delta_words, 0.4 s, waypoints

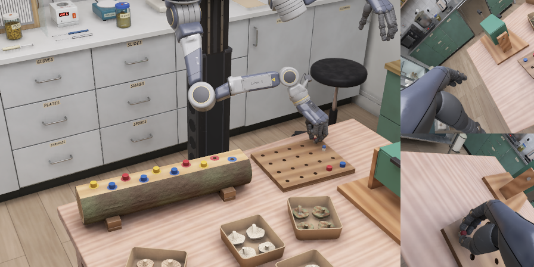R 395 1015 1699, 0 100 0, 82 0 -57, 7, tips 15 36 125, 24 59 125, 6 58 125, -10 40 66, -21 40 59. L 583 679 1830, 0 100 0, -47 0 88, 96, tips 15 12 123, 21 -106 124, 4 -106 125, -13 -107 122, -28 -104 102. Base. Camera 1915, 0 51 86, 100 1 0

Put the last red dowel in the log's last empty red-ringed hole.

R down 5 tipaway 0 close 7t501506498i500497500m500496499r500500499l500500500 L right 0 B500500500
